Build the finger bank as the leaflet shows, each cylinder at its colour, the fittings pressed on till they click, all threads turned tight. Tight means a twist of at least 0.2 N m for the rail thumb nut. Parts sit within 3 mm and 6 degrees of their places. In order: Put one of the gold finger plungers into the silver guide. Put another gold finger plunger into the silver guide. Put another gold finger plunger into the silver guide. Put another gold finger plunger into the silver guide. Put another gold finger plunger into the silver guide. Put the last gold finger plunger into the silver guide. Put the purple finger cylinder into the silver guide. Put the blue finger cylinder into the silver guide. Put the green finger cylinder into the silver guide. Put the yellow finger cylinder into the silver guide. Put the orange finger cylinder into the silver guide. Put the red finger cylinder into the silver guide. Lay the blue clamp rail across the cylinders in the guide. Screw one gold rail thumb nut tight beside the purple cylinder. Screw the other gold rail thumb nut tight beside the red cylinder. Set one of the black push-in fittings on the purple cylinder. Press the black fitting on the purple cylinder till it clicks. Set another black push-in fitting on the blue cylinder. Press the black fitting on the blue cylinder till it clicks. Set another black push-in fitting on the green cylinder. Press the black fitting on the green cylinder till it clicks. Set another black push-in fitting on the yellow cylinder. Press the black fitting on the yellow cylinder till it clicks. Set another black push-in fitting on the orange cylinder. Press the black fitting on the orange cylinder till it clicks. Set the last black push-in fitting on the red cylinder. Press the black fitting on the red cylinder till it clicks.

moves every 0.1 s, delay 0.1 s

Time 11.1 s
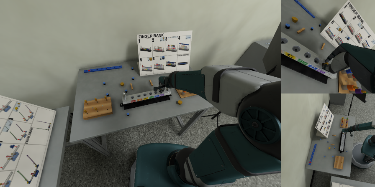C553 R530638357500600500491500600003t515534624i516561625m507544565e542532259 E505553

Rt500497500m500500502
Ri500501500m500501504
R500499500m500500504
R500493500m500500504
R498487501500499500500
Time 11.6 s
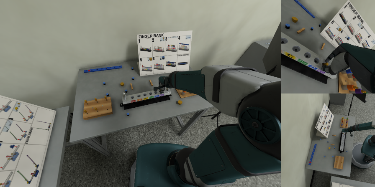C553 R530637357500600500491500600008t515531624i515563625m507544569e542532258 E505553

R486484505500496500500m500500502
R472486510500493500500m500500502
R460491513499490500500m499500502
R452495512500488500500m499500502
R448498510500488500500m500500502
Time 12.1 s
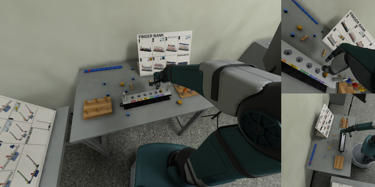C553 R518631362501600500480501598007t515531624i515563625m506544572e541532262 E505553

R445499507500488501500
R444500504500488501500
R444500500500488501500
R445501496500489501500
R445501493500489501500
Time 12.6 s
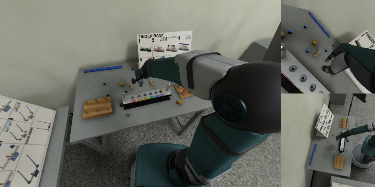C553 R490630365501600499459501591007t515531624i515563625m507544574e535534271 E505553

R445502489501488501500
R446502485501488501500
R447503481500489501500
R448503478500489501500
R450504475500489501500
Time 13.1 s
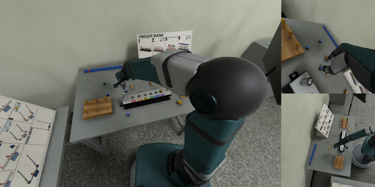C553 R463632358501600500441500581007t515531624i515563625m507544574e527536275 E505553

R452505473500489500500
R458510473500490500500
R466516476500492501500
R480519484
R492519493
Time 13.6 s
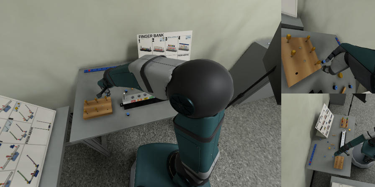C553 R443637347501600500428500569007t515531624i515563625m507544574e519538277 E505553

R498511498
R499504499500500500500
hold
hold
Rt500504500i500495500
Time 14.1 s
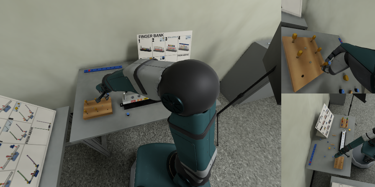C553 R442641346500600500428500569007t515531624i515563625m507544574e518539278 E505553

R500500501
Rt500504500i500495500
R500500501t501504500i501494500
Rt501502499i501497499
Rt501506498i501493497m500500498
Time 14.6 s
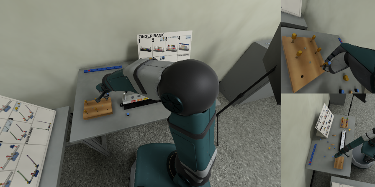C553 R441641346500600500428500569002t515534625i516558626m507544574e518539278 E505553

Rt501510496i502490495m500500497
R500498500t501511496i502489496m500500497
R500492500t501511497m500500497
R501484500t501511497m500500497
R508477503500502500500m500500497
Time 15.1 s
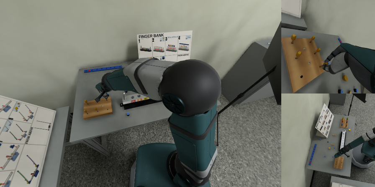C553 R442638346500600500428500569000t515535624i517557625m507544570e519538277 E505553

R517473507500504500500m500500497
R529475511500506500500
R541481515500508500500m500500497
R548486516500510500500t501509497i501490497m500500497
R550489516499511499500t501510497i501489496m500500497
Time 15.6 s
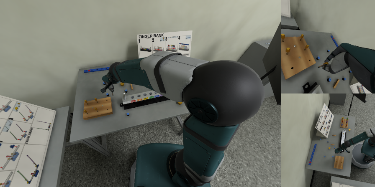C553 R458626352499600500437499578000t515536624i517557625m507544565e529535270 E505553

R552491514499511499500t501511496
R553492513500511499500t502511496i502488495m500501498
R554493510501511500500
R555494508500511499500i502489496
R555494506500512499500
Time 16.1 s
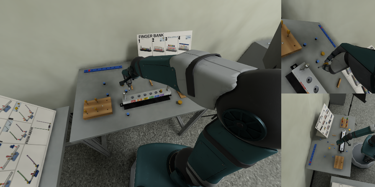C553 R484622357500600500454500589001t515535624i517556625m507545563e538532262 E505553

R556495504500512499500
R556496501500512499500
R556497500500513499500
R554499498500513499500
R549501496500511499500
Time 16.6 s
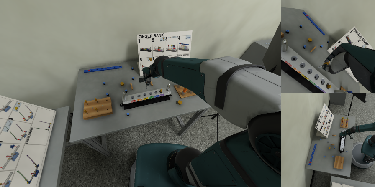C553 R512620357499600500475500597001t515535624i517557625m507545563e543532252 E505553

R536505497500508499500
R522508499500505499500
R511509500
R505508500t502507498i501493497
Rt501504499i500496499
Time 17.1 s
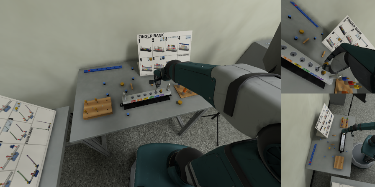C553 R522624356500600500483500599001t515535624i517557625m507545563e543532250 E505553

Rm500499501
R501500500m500499502
hold
hold
R500502500
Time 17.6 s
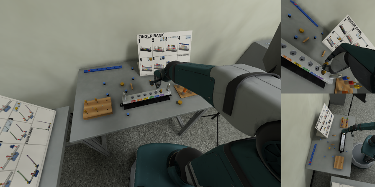C553 R522624356500600500483500599001t516535624i516558626m507544564e543532250 E505553

R501504500t501505499i501494498
R501506501t501506499i501493498
R500506501
R500505500t501507498m500500499
R500505500i501493498
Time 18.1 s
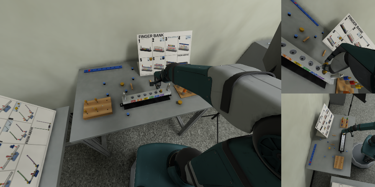C553 R522627356500600500483500599001t516535624i516557626m507544564e543532252 E505553

R500505500m500501499
R500504500
R500503500
R500502500
R500502500
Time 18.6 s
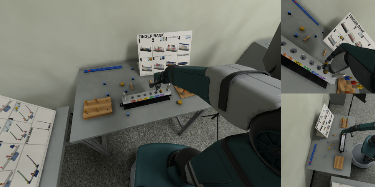C553 R522629356500600500483500599001t516535624i516557626m507545563e543532253 E505553

R500503500
R501504499
R501505499
R500505500
R499505500
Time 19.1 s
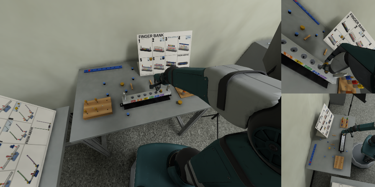C553 R522631356500600500483500599001t516535624i516557626m507545563e543532254 E505553

R500505500
R500505499
R500505499
R500505500
R500506500
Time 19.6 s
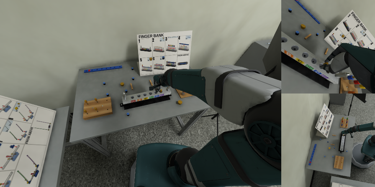C553 R522634356500600500483500599001t516535624i516557626m507545563e542532256 E505553

R500506500
R500506499
R500505499
R500505500
R500505500t499506498i501492497
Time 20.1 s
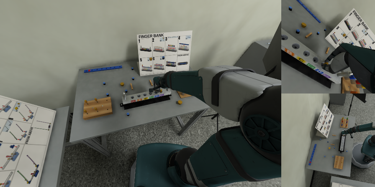C553 R522637355500600500483500599001t516535624i516557626m507545563e542532258 E505553

hold
hold
hold
R500500500t501504499i501497499
Rt501500500i500501500
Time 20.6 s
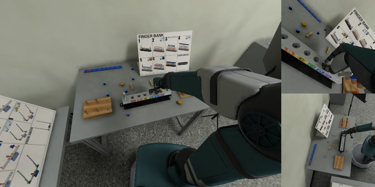C553 R522638355500600500483500599001t514534624i516557625m507545563e542532258 E505553

Rt501498500i500502500
Rt500496500i499504500
hold
Rt500498500i499504500m500499502
Rm500500502
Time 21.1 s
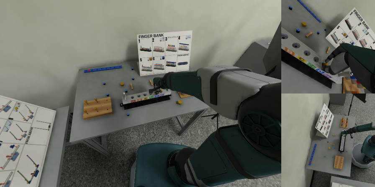C553 R522638355500600500483500599007t515531624i515561625m507545564e542532258 E505553

Rm500500502
R500496500m500497504
R500489500m500498505
R493484493500498500500m500500504
R481485482500494500500m499500503
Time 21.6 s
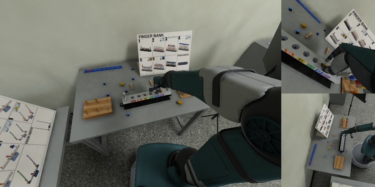C553 R521634354500600500482500598007t515530624i515563625m507543569e542532255 E505553

R470488473500490500500
R462493468500487500500m500500502
R456497466499486500500m500500502
R453499467499484501500m500500502
R449500470499483501500m500500502
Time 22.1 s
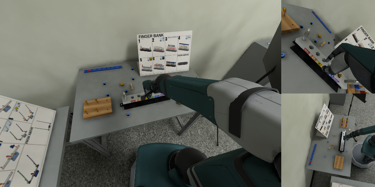C553 R502630339501600500460500592007t515530624i515563625m506542572e547532244 E505553

R447501472499483501500m500501502
R446501475499483501500
R444501477499484501500
R443502480499485501500
R442503483500486501500
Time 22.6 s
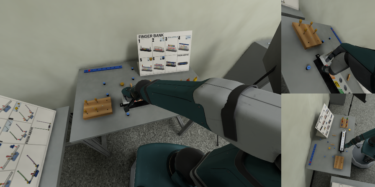C553 R476631328501600500435501576008t515530624i515563625m506543574e545532251 E505553

R442502487500487501500
R441502490500488501500
R441504493500490501500
R441505496500491501500
R444508499500493501500
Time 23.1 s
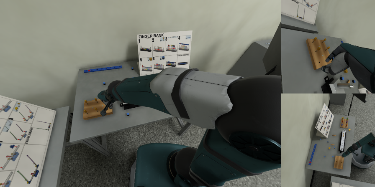C553 R446632325501600500421501561008t515530624i515563625m506543574e530533264 E505553

R450512502500495501500
R463517502500496501500
R482520500
R495517499
hold
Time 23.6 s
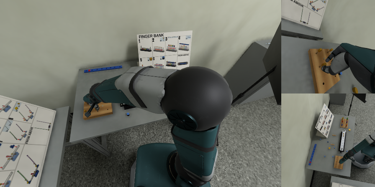C553 R431640325500600500417500556008t515530624i515563625m506543574e517538271 E505553

hold
hold
Rt500504500i500496500
R500501500
Rt500504500i500495500
R500500500t500504500i500495500
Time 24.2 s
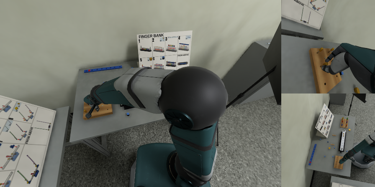C553 R431641325500600500417500556003t515534624i516560625m506543574e517538272 E505553

Rt500504500i500495500
Rt501502499i501497499
Rt501507498i501492497m500500497
Rt501512496i502488495
Rm500500497
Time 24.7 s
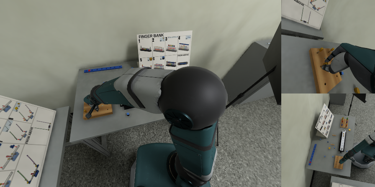C553 R431641325500600500417500556001t515535624i516557625m506544573e517538272 E505553

Rt501514496i502488496m500500497
R500498500m500500497
R500491500m500500497
R502483500i502487495m500500497
R511475500500502500500
